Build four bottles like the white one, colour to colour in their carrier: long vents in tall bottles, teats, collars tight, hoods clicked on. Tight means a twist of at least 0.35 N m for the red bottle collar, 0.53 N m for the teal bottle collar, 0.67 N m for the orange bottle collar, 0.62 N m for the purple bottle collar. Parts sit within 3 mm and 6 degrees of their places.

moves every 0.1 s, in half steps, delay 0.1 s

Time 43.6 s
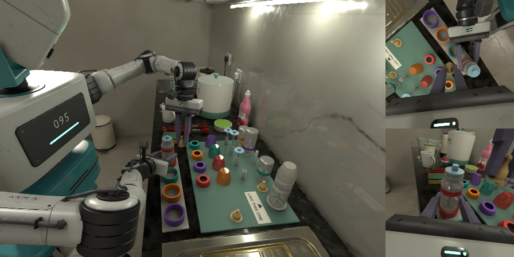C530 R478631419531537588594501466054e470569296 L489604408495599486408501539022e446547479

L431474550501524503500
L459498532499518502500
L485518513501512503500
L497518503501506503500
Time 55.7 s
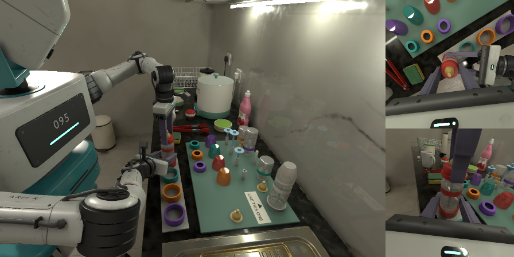C530 R478631419531537587594500466054e470569297 L477611416500600500461500408055e440549482

L499504502502594501500
L499504502502594501500
L499504502500594500500
L501502503500592500500
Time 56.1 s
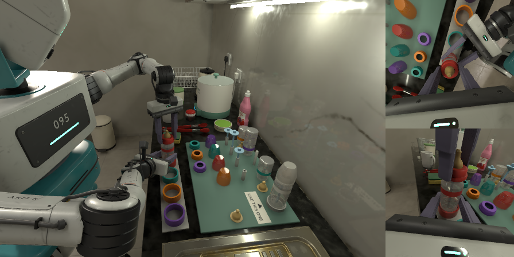C530 R478631419531537588594501466054e470569297 L477611416500600500410500456055e440550482

L501502503500592500500
L501502503502594501500
L501502503502594501500
L501502503500594500500
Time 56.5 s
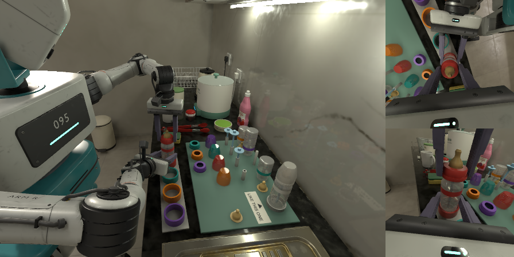C530 R478631419531537587594501466054e470569297 L477611416500600500403500525055e441551482

L501502503500594500500
L501502503500592500500
L501504503500592500500
L501504503500594500500
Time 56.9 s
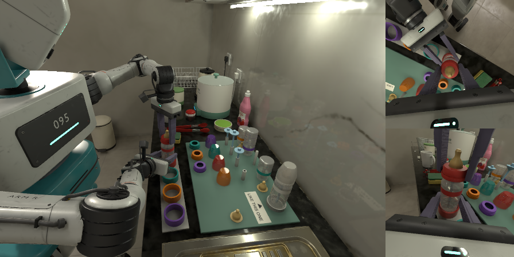C530 R478631419531537587594501466054e470568297 L477611416500600499443500582055e441552482

L501504503503594499500
L502502501503594499500
L502502501500594500500
L501502503500592500500
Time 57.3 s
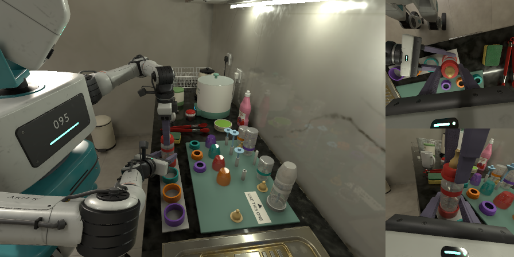C530 R478631419531537587594501466054e470569297 L477611416500600500511500599055e441553482

L501504503500592500511
L502504501502566501500
L502502501502528501500
hold
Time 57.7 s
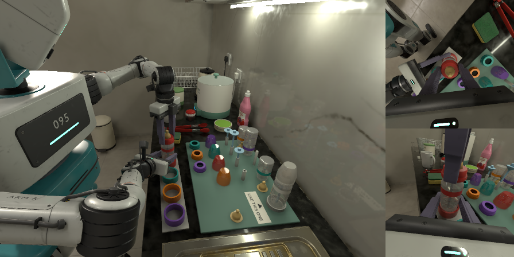C530 R478631419531537588594501466054e470569297 L477611417500600500555500584058e441553482

hold
hold
L498496499500498500500
L500496500500472500500
L500498500500434500500
